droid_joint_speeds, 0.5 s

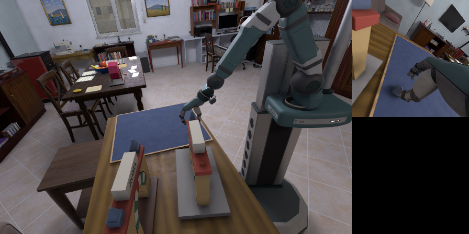R joints 90 21 125 -4 10, 78 -503 102, 10 -1 -99, -14 -99 0, 46, tips 15 16 124, 21 77 126, 5 78 126. Torso joints 636. Base. Camera 795 -490 589, -84 -10 -53, -6 99 -9

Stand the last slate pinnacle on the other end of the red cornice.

[0.00, 0.08, 0.00, -0.07, -0.03, 0.52, 0.000, 0.000, 0.000, 0.000, 0.000, 0.000, 0.000, 0.000, 0.000, 0.000, 0.000, 0.000, 0.000]
